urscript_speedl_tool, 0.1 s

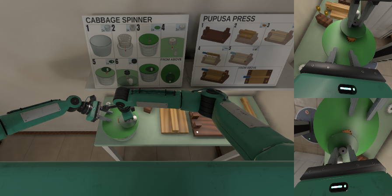R -109 677 341, 0 100 1, -38 -1 92, 32. L -222 699 366, 75 66 2, 2 0 -100, 40. Base. Head 0 54. Camera 1703, 0 81 58, 100 0 0

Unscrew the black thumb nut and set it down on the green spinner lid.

speedl(in_tool([0.000, 0.008, -0.009, 0.01, 0.04, 2.22]), a=5) # right
rq_move(180) # right
speedl(in_tool([0.000, 0.000, 0.000, 0.00, 0.00, 0.00]), a=5) # left
rq_move(162) # left
set_base([0.000, 0.000, 0.00])
set_head([0.00, 0.00])
